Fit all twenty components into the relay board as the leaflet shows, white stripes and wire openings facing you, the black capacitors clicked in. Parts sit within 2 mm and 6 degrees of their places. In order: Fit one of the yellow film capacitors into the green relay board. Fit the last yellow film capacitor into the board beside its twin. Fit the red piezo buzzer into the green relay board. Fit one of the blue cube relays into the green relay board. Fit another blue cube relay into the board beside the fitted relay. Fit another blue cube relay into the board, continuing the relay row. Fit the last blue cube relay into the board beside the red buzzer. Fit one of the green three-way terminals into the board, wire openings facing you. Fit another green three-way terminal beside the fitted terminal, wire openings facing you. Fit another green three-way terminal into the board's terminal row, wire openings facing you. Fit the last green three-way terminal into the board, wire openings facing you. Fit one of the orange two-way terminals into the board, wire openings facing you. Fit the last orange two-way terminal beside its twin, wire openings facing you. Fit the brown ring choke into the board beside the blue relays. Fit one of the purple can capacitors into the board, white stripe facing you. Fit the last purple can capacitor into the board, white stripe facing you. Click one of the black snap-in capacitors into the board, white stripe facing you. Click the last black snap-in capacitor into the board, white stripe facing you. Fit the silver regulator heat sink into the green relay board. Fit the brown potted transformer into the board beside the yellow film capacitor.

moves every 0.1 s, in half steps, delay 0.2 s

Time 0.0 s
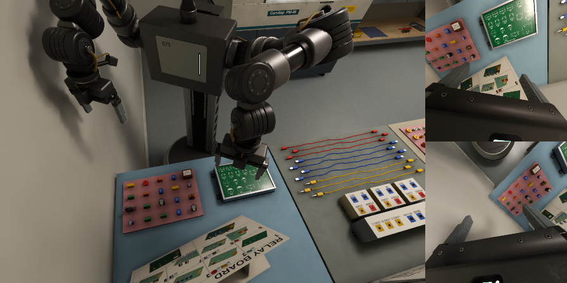C554 R424619359500600500595500468110e410535428 L524635322500600500595500468110e567557367

hold
R512500504500498500500
R551500516498490499500
R614502541497478500500e546484522
R669508575497466500500e572476537
R692518608497460500500e583476546
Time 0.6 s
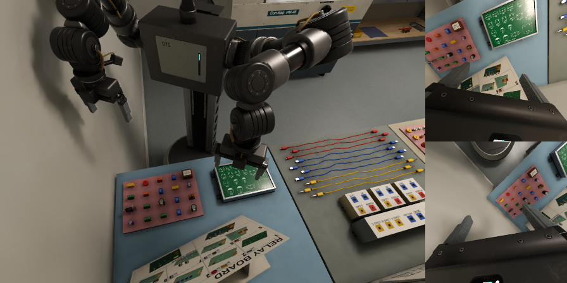C554 R434619362500600499597499475110e414533429 L523635322500600500595500468110e567557367

R676526623501462498500e576480545
R626528608503470500500e561488536
R567520568503484500500e533494520
R521510526503494500500e511500506
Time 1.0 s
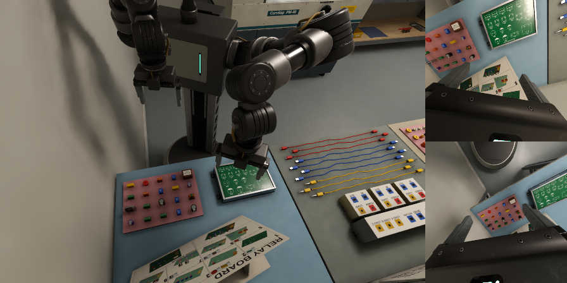C554 R468624383499600499600501500110e430529438 L524635322500600500595500468110e567557367

Re498500499
R500500497
hold
hold
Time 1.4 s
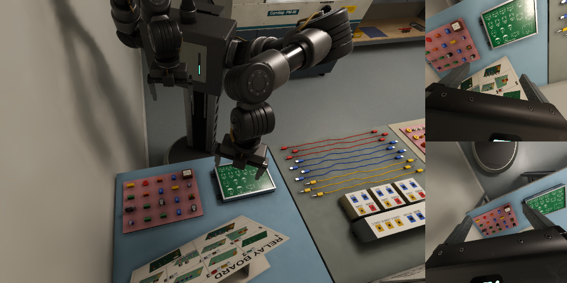C554 R470625386499600500600501502110e431529439 L524635322500600500595500468110e567557367

hold
R499498502 L499498502
R497492500e497492500 L497490500e500492500
R499480502e497480500 L500480500e500480500
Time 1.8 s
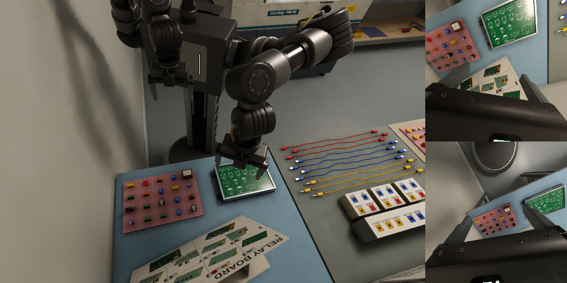C554 R471625386500600500600500502110e431529439 L524635322500600500595500468110e567557367

R500466500e500466500 L500466500e500466500
R502456501e500458500 L500456503e500458500
R500446500e499452504 L499446502e499452502
R499446502e498452506 L500444500e498450503
